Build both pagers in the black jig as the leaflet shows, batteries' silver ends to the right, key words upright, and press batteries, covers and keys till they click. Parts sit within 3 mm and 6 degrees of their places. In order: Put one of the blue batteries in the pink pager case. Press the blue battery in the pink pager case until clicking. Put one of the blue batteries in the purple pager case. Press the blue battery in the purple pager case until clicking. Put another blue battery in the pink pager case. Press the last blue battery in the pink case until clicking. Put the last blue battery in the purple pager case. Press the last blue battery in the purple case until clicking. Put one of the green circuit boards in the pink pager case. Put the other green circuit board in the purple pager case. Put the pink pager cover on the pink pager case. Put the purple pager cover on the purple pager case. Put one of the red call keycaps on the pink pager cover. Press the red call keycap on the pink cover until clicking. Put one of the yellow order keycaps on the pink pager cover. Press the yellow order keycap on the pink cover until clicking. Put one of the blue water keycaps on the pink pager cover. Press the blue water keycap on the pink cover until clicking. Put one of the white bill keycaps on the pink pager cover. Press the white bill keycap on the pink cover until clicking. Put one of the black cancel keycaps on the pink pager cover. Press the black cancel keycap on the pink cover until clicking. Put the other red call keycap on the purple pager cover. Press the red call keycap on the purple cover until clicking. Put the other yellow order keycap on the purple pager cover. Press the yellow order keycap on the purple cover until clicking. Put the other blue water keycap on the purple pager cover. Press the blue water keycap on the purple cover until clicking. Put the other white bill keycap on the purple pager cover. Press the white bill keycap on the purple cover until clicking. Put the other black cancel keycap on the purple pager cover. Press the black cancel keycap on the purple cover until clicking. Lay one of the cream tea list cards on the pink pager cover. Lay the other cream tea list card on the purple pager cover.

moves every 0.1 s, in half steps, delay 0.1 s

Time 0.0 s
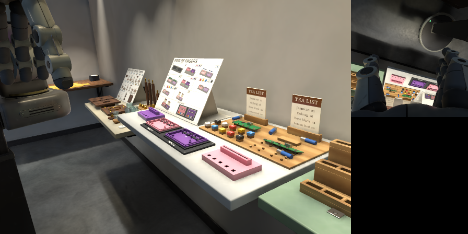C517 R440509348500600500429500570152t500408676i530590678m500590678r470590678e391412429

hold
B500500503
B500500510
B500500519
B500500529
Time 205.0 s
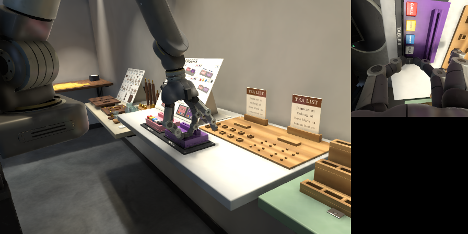C517 R500571434510599505587489548015t500480676i530608670m500518678r470595676e453421389

R500504500
R500502500
hold
hold
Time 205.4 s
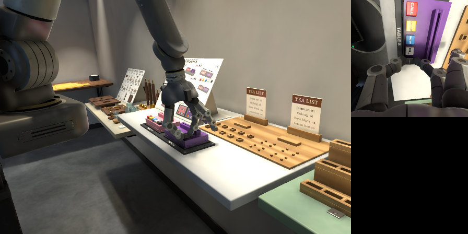C517 R499572434510599505587489548015t500479676i530608670m500518678r470595676e454422389

Rt500504499m500495499
Rt500501500m500500501
Rt500498500m500502500
Rt500497500m500503500
Rt500496500m500504500
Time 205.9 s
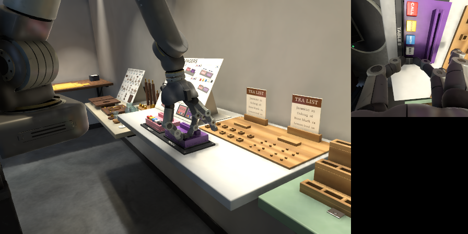C517 R499572434510599505587489548018t500478676i530608670m500519678r470595676e454422389

Rt500494500i500505497m500508500r500508496
Ri500508494m500509500r500517491
Rt500497500i500511491m500508500r500518489
Ri500508494m500502500r500515490
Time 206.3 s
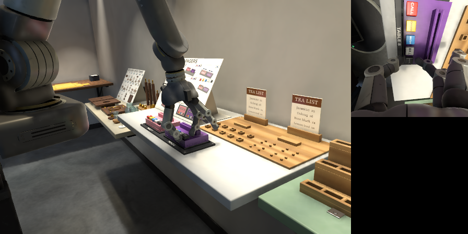C517 R499572434510599505587489548030t500472676i530611668m500526678r470606671e454422389

Ri500507494r500510492
R500488500r500511491
R500466500i500505496r500509493
R510462506503500495500m500499500
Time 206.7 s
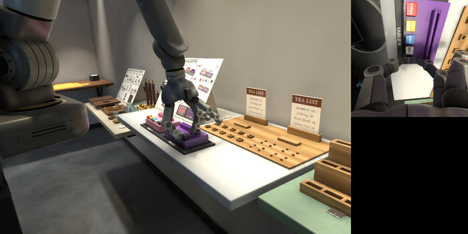C517 R500570434510599505587489548031t500472676i530615665m500527678r470620661e453421389

R530480517508500485500
R532506518508500485500i500505496
R517524510i500505495
R503532503
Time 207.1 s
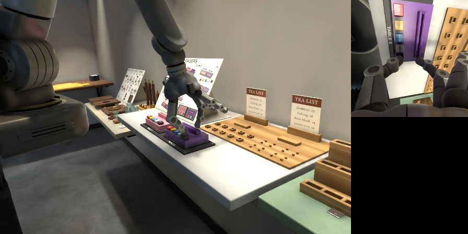C517 R504567437517598509586480547030t500472676i530621661m500526678r470625657e449419390

R502540501i500504496
R507542504503500497500
Rt500495503
Rt500494505
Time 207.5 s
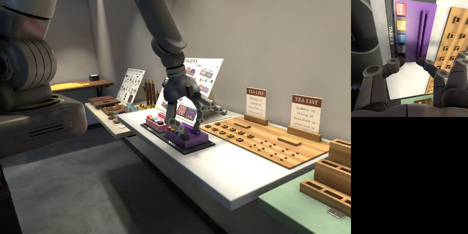C517 R503568436517598509586481548027t500477672i530621661m500527677r470625657e452420391

Rt500493506
Rt500492506
R510526506t500491506i500505496m500498501
R512504507t500489507
R510490506t500489507m500498501
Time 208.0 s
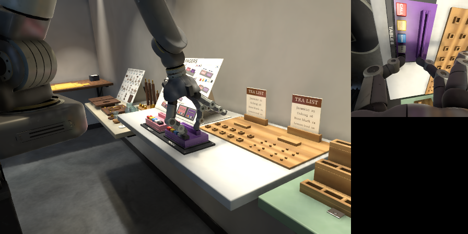C517 R503568436516598509586482548027t500477673i530621660m500526678r470625657e451420390

R505482503t500491505i500501499m500499500
R500482500m500501500
Rt500502499m500501500
Rt500505497
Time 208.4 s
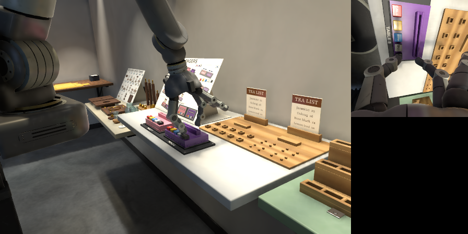C517 R505565437518598510586480548036t500466680i530625657m500525678r470625657e448419389

Rt500506497
Rt500504497
Rt500499500i500498501m500503501r500499501
Rt500482505i500491508m500519505r500491508
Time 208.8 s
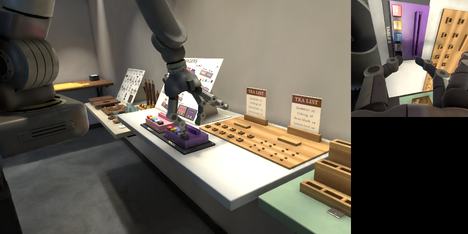C517 R505564437518598510586479547031t500471677i530625657m500526678r470625657e447418389

Rt500458506i500479515m500539505r500480515
Rt500443500i500471518m500556500r500472518
Rt500453496i500472515m500544496
Rm500531494r500483508
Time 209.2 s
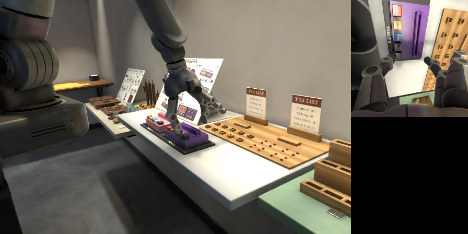C517 R505564437518598510586479547097t500440683i530607671m500560684r470608670e447418389

Rt500483495
Rt500491497
Rt500495498m500502499
R501484502t500507499i500491500m500492499r500491500
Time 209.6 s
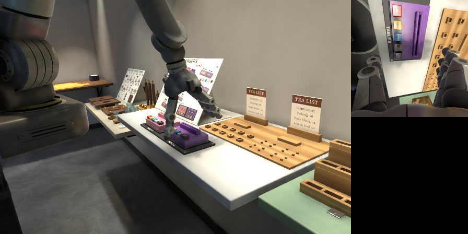C517 R505564437518598510586479547152t500409677i530590678m500590679r470592678e447418389

R505456505t500511499i500488500m500488499r500487500
R509426508i500488500
R511406509t500509499i500489500m500489500r500489500e435478491
R513398511t500507499i500489500m500488500r500489500
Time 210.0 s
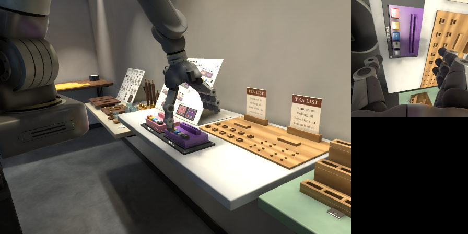C517 R506555438519598510586479547138t500418677i530579678m500579678r470579678e440416388

R513396511t500507500i500489500m500487500r500488500
R512394513t500507500i500489500m500488500r500489500
R512394513t500507500i500489500m500488500r500489500
R514394513t500508500i500488500m500488500r500488500
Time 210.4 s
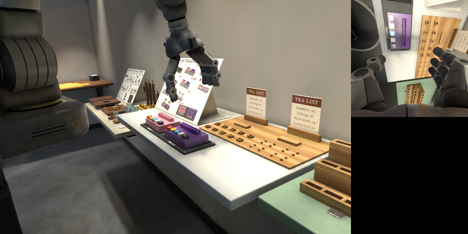C517 R509532440519598510585479547117t500426676i530566678m500565678r470567678e424411392

R514394513t500508500i500488500m500488500r500488500
R513394511t500509500i500488500m500488500r500488500
R513394511t500510500i500488500m500488500r500488500
R518396513t500511499i500488500m500488500r500488500
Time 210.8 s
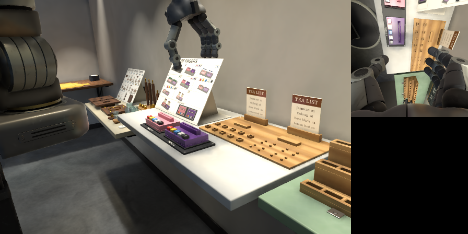C517 R511509443519598510585479547095t500434676i530552678m500552678r470553678e412410401

R523398516t500511499i500488500m500488500r500488500
R533410522499500502500t500511500i500488500m500488500r500488500
R546432529t500510500i500488500m500488500r500488500
R557454532499500502500t500512500i500488500m500488500r500488500
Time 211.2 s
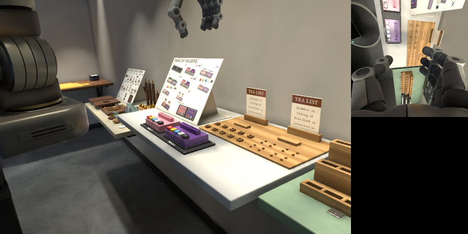C517 R516487447518598510585479548069t500445676i530538678m500538678r470539678e415410399

R563486538499500502500t500512500i500487500m500488500r500487500
R568514543499500502500t500512500i500488500m500488500r500487500
R571540546499500502500t500512500i500494500m500495500r500494500
R571560546499500502500t500512500i500495500m500495500r500494500
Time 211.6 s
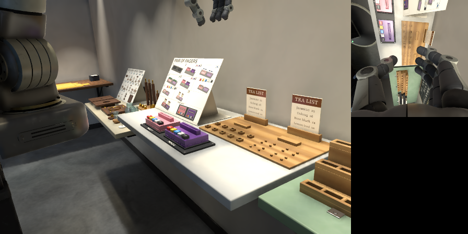C517 R529483455516598509586482548043t500458676i530524678m500524678r470525678e439415390

R569570545499500502500t500512500
R568574543t500512500
R566576542500500500500t500505500m500499500e582558526
R565578540498500501500t500509497i500494498m500494498r500495498
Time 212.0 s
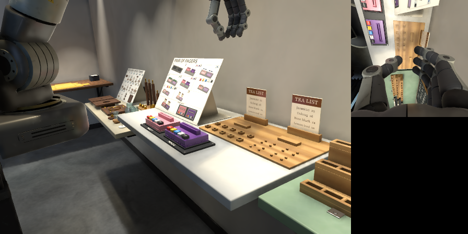C517 R544497465513599507586485548025t500471676i530520678m500520678r470519678e461427394

R565578540498500501500t500503500i500499500m500499500r500500499
R566576542500500500500t500507498i500497499m500497499r500497499
R563574540500500500500t500515495i500494498m500494498r500493498
R560574535498500501500t500500501i500501500m500501500r500501500
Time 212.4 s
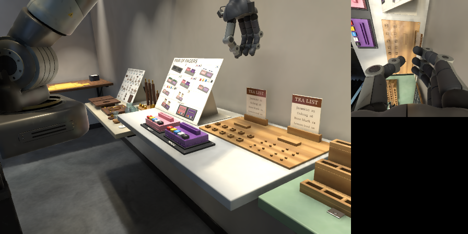C517 R558513474511599506587488548017t500477675i530517678m500517678r470517677e477441404

R553574533t500506498i500498499m500498499r500498499
R546570529500500500500t500494504i500505502m500505502r500506502
R535566519t500496502i500504501
R522562510t500496502
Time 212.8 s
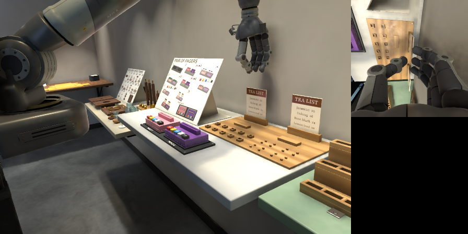C517 R569529482509600505587490548009t500483674i530515677m500515677r470515677e487457415

R512558505e517528495
R502556501
R502558499
R500556500
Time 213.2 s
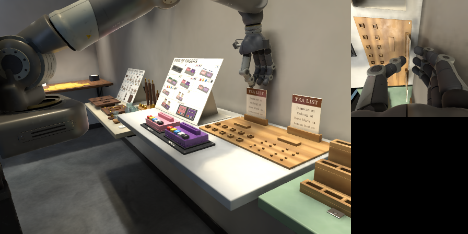C517 R572543483509599505587490548016t500479676i530519678m500518678r470519678e491464416

R500550500
R500540500
R500524500
R498512501
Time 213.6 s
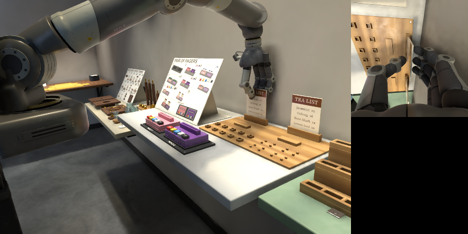C517 R573554483509599505587489548016t500479676i530519678m500518678r470519678e493468416

hold
hold
hold
Rt500504500i500495500m500495500r500495500
hold
